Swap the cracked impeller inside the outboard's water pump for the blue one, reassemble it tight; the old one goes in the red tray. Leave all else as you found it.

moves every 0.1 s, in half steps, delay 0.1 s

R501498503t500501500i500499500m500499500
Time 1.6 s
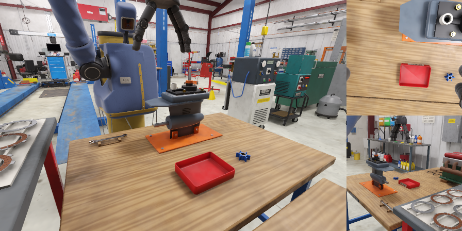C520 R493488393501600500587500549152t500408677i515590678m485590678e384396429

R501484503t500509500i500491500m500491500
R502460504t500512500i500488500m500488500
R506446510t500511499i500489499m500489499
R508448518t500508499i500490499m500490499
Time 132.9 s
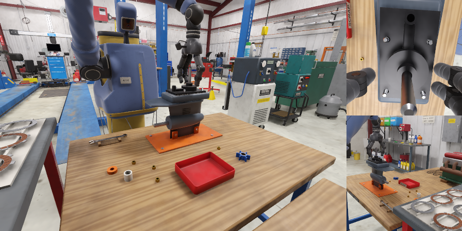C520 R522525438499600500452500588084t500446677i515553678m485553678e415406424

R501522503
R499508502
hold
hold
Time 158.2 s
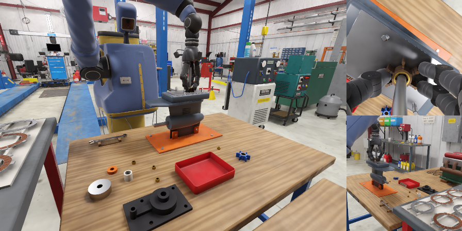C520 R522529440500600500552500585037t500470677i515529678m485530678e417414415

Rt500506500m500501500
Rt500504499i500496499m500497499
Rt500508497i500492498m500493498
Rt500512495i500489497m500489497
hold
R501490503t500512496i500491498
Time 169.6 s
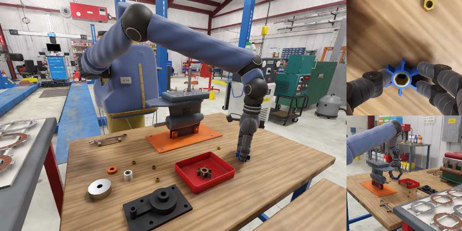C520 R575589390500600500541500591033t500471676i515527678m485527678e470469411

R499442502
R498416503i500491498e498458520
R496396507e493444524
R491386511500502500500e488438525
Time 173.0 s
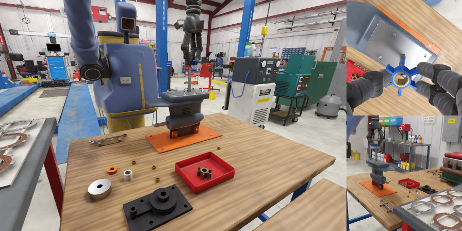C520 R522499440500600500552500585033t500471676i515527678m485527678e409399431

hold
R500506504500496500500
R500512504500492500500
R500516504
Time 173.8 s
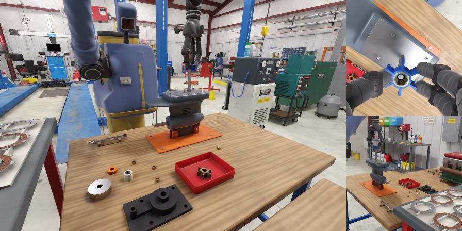C520 R522505440500600500549500587033t500471676i515527678m485527678e411402427

R499554502e511522476
R499562502
R501564503
R502554504
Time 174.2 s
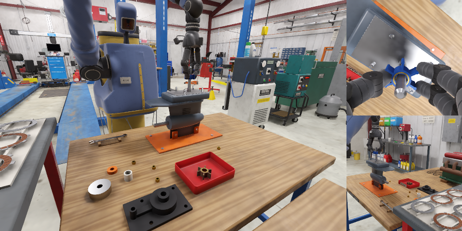C520 R522518440500600500549500587033t500471676i515527678m485527678e413407422

R500544504
R500530504
R500522504
R501510503
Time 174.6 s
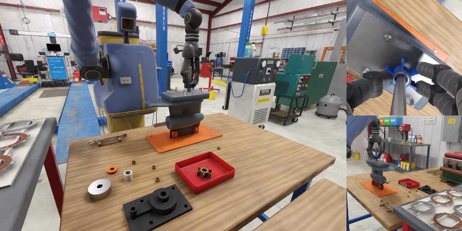C520 R522526440500600500549500587033t500471676i515527678m485527678e415411418

hold
R501498503
hold
R501500503
R501506503
R501514503e507504499
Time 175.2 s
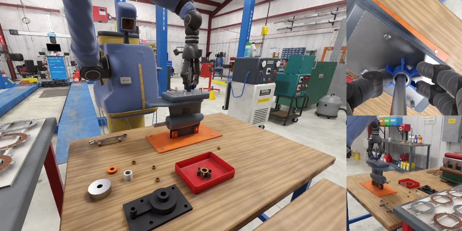C520 R522527440500600500549500587033t500471676i515527678m485527678e415411418

R501516503e508504498
R501514503e507508495
Re506508494
hold
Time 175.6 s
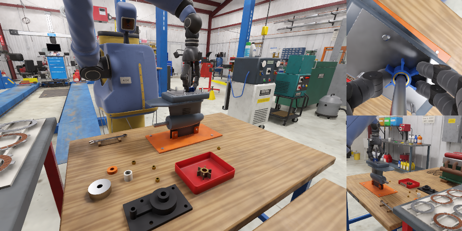C520 R522530440500600500549500587033t500472676i515527678m485527678e416412417

hold
R501498503
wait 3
Rt500510497i500492498m500492498
Rt500504499i500497499m500497499
Rt500499500i500501500m500501500
Rt500498500i500502500m500502500
Rt500497500i500503500m500503500
Rt500496500i500504500m500504500
Rt500489500i500510500m500510500
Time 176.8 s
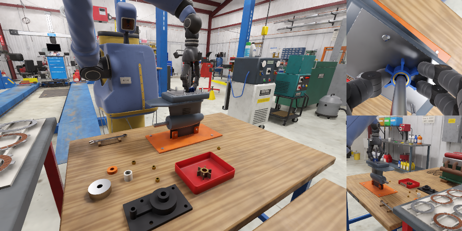C520 R522530440500600500549500587038t500469676i515530678m485530678e416412417

Rt500480500i500517500m500517500
Rt500484500i500514500m500517500
Rt500492500m500514500
Rt500499500
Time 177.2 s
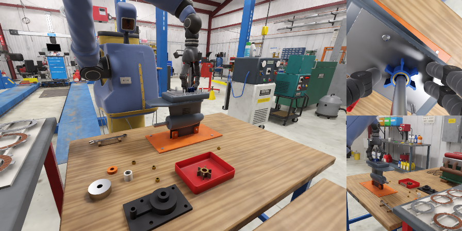C520 R522530440500600500549500587072t500451677i515545678m485546678e416412417

Rt500501500i500502500m500501500
Ri500502500m500497500
R501488503i500502500
R501474503i500502500
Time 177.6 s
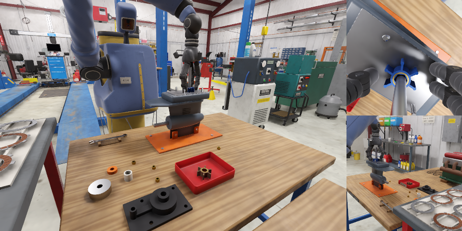C520 R522530440500600500549499587074t500451677i515546678m485549678e416412417

R501448503
R501422503i500500501
R501400503i500499500e481456546
R502392504i500499500e480450555
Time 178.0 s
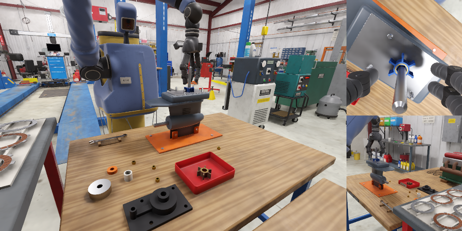C520 R522515440501600500549499587074t500451677i515548678m485547678e412406423

R500398504
R499410502
R490432485
R475452467
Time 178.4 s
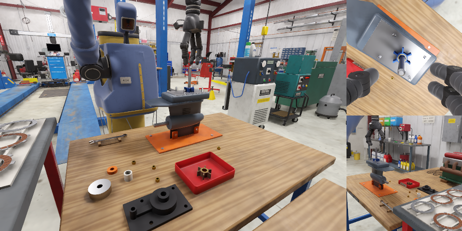C520 R522497440501600500549499587074t500451677i515547678m485547678e409399431

R455476445499498502500
R441494425e447496488
R436510418e444504477
R436520418500498500500e443512470
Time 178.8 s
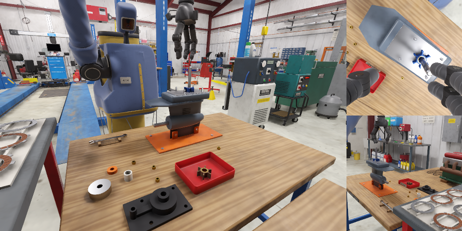C520 R512494426500600500548500588073t500451677i515547678m485547678e400397431

R436530418e446516465
R435536420499498502500
R439538422497496501500
R440540423
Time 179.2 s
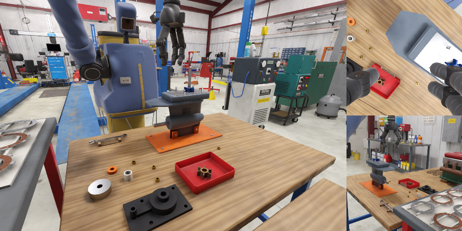C520 R497502407500600500546499589073t500451677i515547678m485547678e385401422

R438544423499498502500e454524467
R439548424499498502500e458524469
R441550425499496502500e460526468
R443552426498496499500e460530466
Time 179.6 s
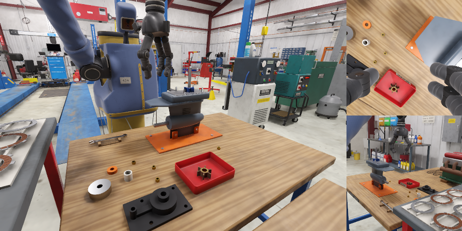C520 R484512390500600501544499590073t500451677i515547678m485547678e375406415

R443554426498496499500e462532465
R442556428e461544455
R445560430497498501500e460562441
R446564433499496502500
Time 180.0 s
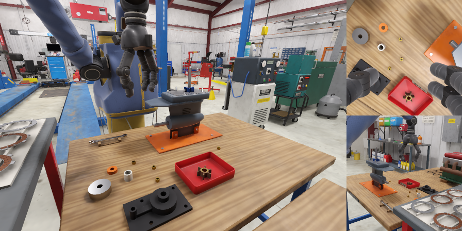C520 R473523376500600500543499590073t500451677i515547678m485547678e369411409

R448566434
R450566435498496499500
R450572437e466566451
R451574440497498501500e467572449
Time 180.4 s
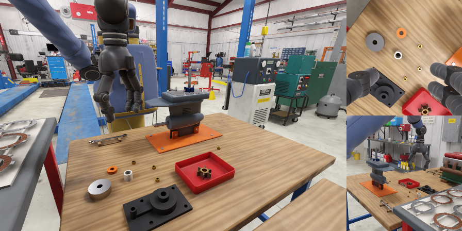C520 R461539360501600500540499592073t500451677i515547678m485547678e359426397

R454582444499498502500e475566456
R461584448
R466588455498498499500e477576455
R471590463e476582454
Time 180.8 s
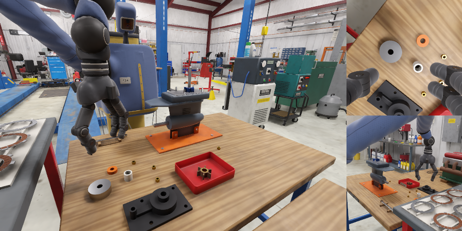C520 R452557348500600501539499592073t500451677i515547678m485547678e354440389

R475586472498498499500e484570463
R485574482e492560470
R495554493e492562470
R498538499e492550477
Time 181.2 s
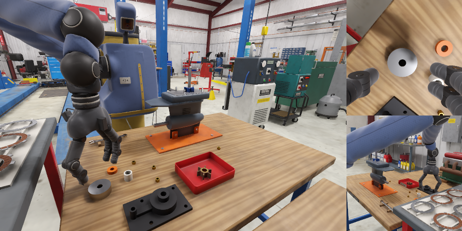C520 R448573343500600501538499593073t500451677i515547678m485547678e352450383

R499520502e496530486
Re501514494
hold
R501496503500498500500
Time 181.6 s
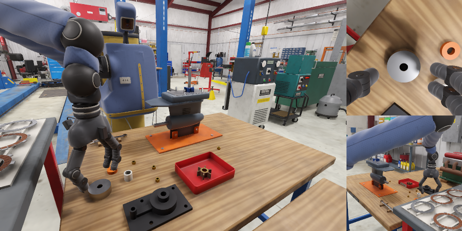C520 R448577343500600500538500593073t500451677i515547678m485547678e351456381

hold
hold
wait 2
R501494503
hold
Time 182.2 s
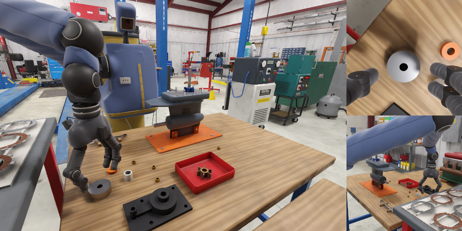C520 R448577343500600500537500593073t500451677i515547678m485547678e351456381

hold
hold
R497516501
R496534500
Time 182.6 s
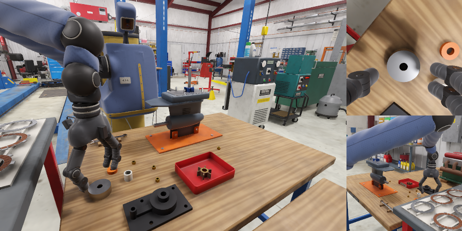C520 R448577343500600500537500593073t500451677i515547678m485547678e351456381

R496546500
R500546500
R501536503
R501524503
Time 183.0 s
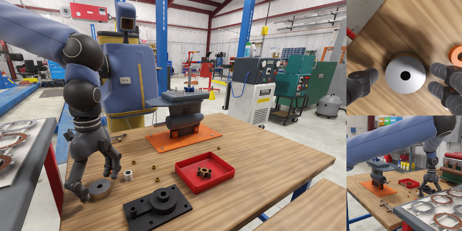C520 R447587343500600501537500593073t500451677i515547678m485547678e351462378

hold
R501500503
hold
hold
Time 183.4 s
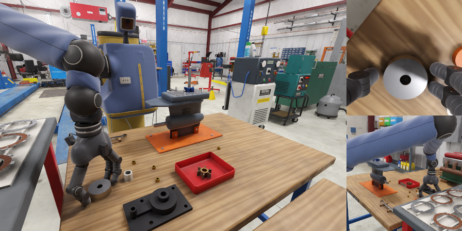C520 R447589343500600500537500593073t500451677i515547678m485547678e351463378

Rt500504500i500496500m500496500
Rt500505500i500495500m500495500
Rt500505500i500495500m500495500
Rt500505500i500495500m500495500
Rt500505500i500495500m500495500
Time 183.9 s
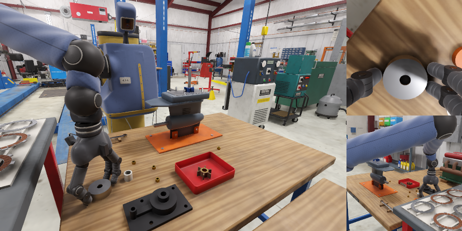C520 R447589343500600500537500593063t500457677i515542678m485542678e351463378

Rt500505500i500495500m500495500
Rt500505500i500495500m500495500
Rt500500499i500499500m500499500
Rt500505499i500496499m500496499
Rt500512497i500492498m500492498
R501494503t500516496i500488497m500489497
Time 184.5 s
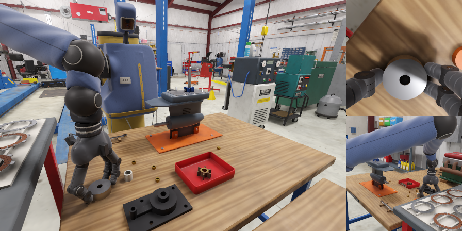C520 R447589343500600500537500593054t500461676i515537678m485538678e351463378

R501480503m500489498
R501462503t500515497m500489498e501482507
R501434503e501466514
R502410504499500502500
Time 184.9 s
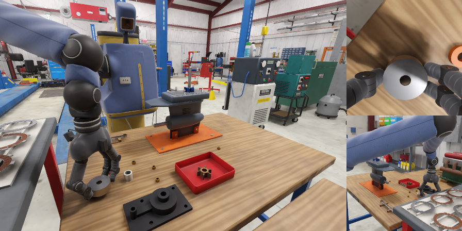C520 R447584343500600500537500593053t500462676i515537678m485537678e351461378

R511396513
R517392523
R527396534e512450523
R534398542e518448524
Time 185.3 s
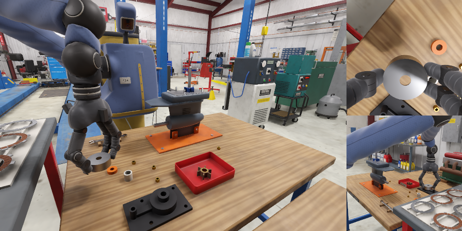C520 R449563346500600500537500593053t500462676i515537678m485537678e350451383

R538404551e524450523
R542410556e531438531
R546414561e537426540
R550416563e536436539
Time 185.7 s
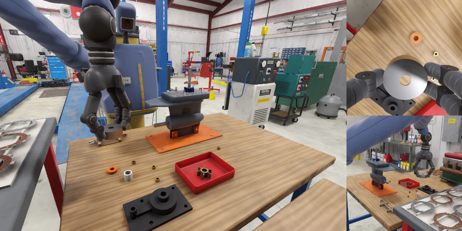C520 R458544356500600500537500593053t500462676i515537678m485537678e354439389

R550420565e533452530
R551426568e537446537
R554428572e542434547
R557430574500502500500e543444542
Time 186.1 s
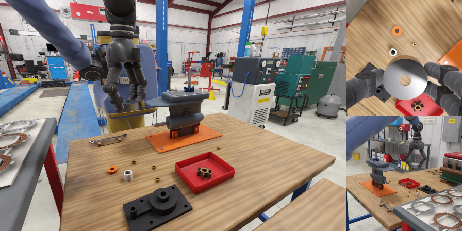C520 R468528369500600500537500593053t500462676i515537678m485537678e362425398

R557432574e541460533
R557436574e540468527
R558440576e542466531
R560442577e547450552
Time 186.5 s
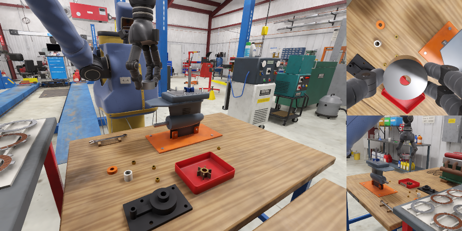C520 R481514387500600499538501593053t500462676i515537678m485537678e373412408

R560442580e549450555
R560444580e548462545
R562448581e549476532
R563452579e549480530
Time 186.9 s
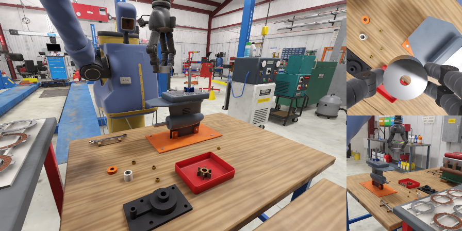C520 R494502403500600499538501593053t500462676i515537678m485537678e384403419

R564456582e552482530
R565460585e556484532
R565464588e558486531
R565470588e558488531
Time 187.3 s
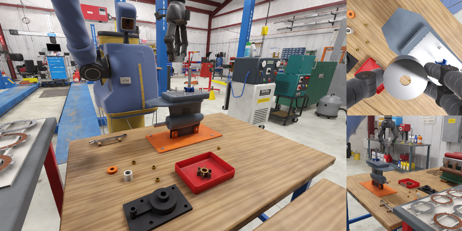C520 R506495418500600499538501593053t500462676i515537678m485537678e392400425

R565480585
R560494580
R548514562
R533528544
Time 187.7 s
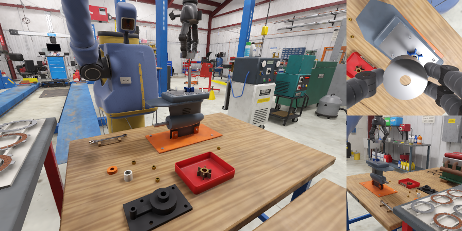C520 R519492435500600499538501593053t500462676i515537678m485537678e405398431

R517534523
R506530510
R502516505
R501504503
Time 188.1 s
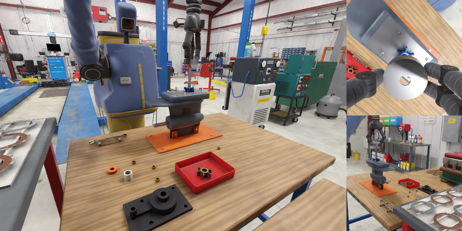C520 R522499439500600500538500593053t500462676i515537678m485537678e410401428

hold
hold
R498510503e501502498
R498522503
R498528503
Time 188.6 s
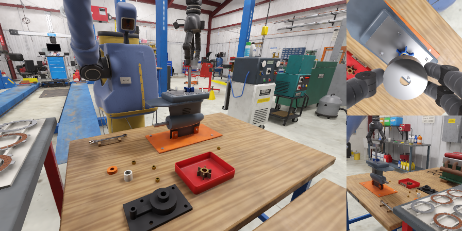C520 R521501439500600500538500593053t500462676i515537678m485537678e410402428

R501526503
R501522503
R501520503
R501522503
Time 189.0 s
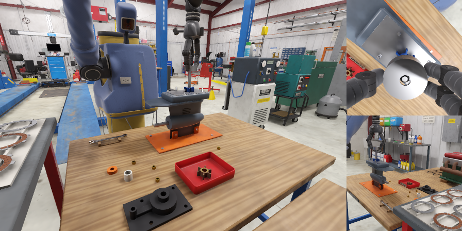C520 R521507439500600500538500593053t500462676i515537678m485537678e411404424

R501530503
R501546503
R501560503e515526474
R501558503
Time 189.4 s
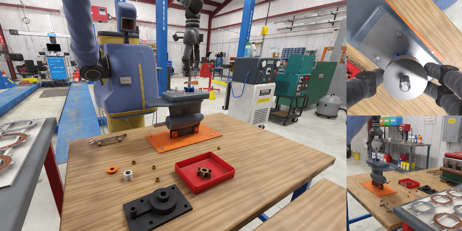C520 R521513439500600500538500593053t500462676i515537678m485537678e412407421

R500546504
R498534503
R501524503
R501512503
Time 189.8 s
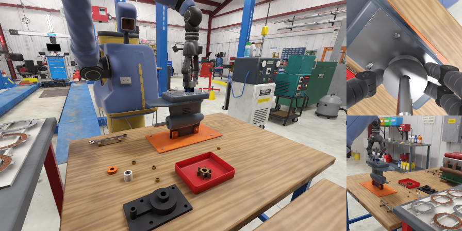C520 R521524439500600500538500593053t500462676i515537678m485537678e415412417

hold
hold
hold
R501506503
R501516503
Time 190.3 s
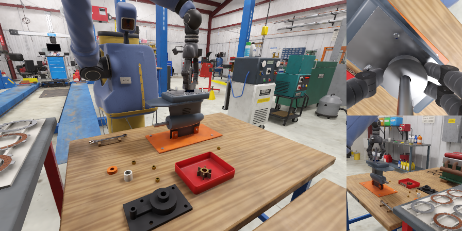C520 R521526439500600500538500593053t500462676i515537678m485537678e415413416

R502522501
R502518501
R501508503
hold
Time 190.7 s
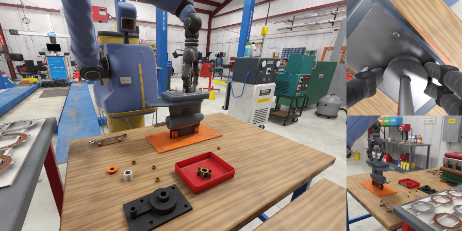C520 R522530438500600500538500593053t500462676i515537678m485537678e416415414

hold
hold
R501498503
hold
hold
hold
R501498503
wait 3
Rt500510498i500492499m500492499
Rt500503500i500498500m500498500
Rt500499500i500501500m500501500
Rt500498500i500502500m500502500
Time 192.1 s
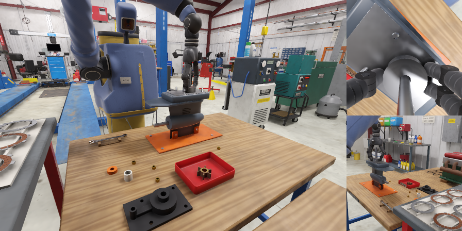C520 R522530439500600500538500593055t500461677i515538678m485538678e416415414

Rt500497500i500503500m500503500
Rt500496500i500504500m500504500
Rt500487500i500512500m500513500
Ri500512500
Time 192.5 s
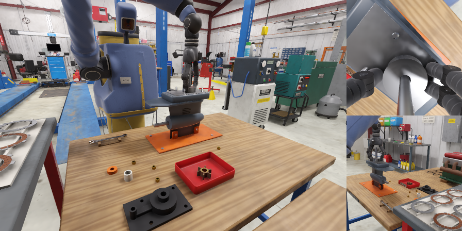C520 R522530439500600500538500593065t500456676i515543678m485544678e416415414

Rt500488500
Rt500487500m500507500
Rt500486500i500502500m500507500
Rt500485500m500508500
Rt500483500m500508500
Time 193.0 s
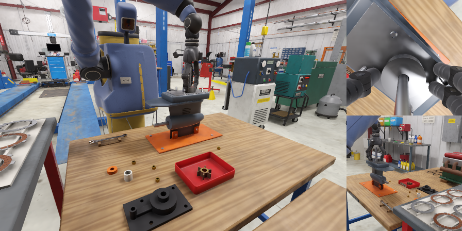C520 R522529439500600500538500592074t500453676i515552678m485549678e416415414

Rt500482500m500508500
Rt500481500m500507500
Rt500481499
Rt500480499m500503500
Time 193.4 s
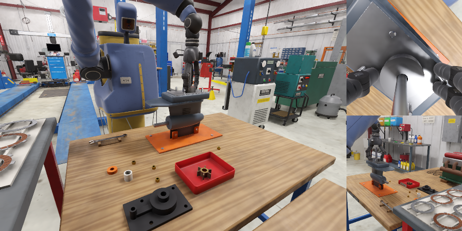C520 R522529439500600500538500593081t500451676i515553678m485556678e417415415

Rt500479499m500502500
R494496494t500479499m500501500
R494486494t500478499m500500501
R494470494t500477499m500499500
R491440495499500502500t500477498m500498500
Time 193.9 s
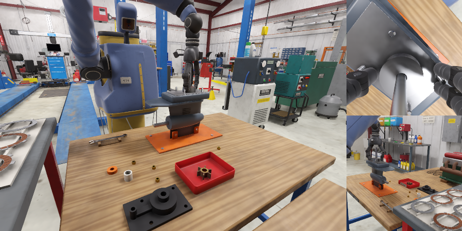C520 R523529440500600500537500593083t500449677i515553678m485557678e416414415

R494412494m500497500e479460537
R498396499t500492499e478452547
R502392504t500512501m500498500e482454552
R504402505t500516501e487460548
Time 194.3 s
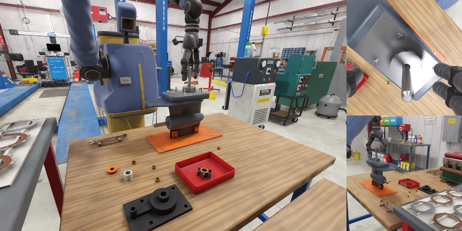C520 R521513438500600500538500593103t500428675i515553678m485554678e412407421

R501418498500498500500t500513501e490466542
R496440479500496500500
R491460456500494500500
R483484428499490502500
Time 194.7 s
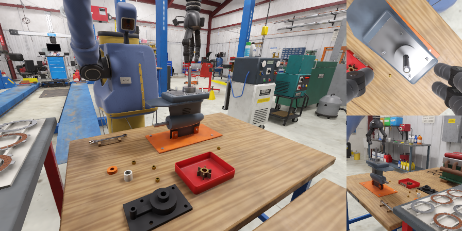C520 R521495435500600500536500593086t500445677i515553678m485554678e407399430

R479502408499486502500
R477518399500484500500
R477528399498484499500e484514475
R477536402498482499500e489514475
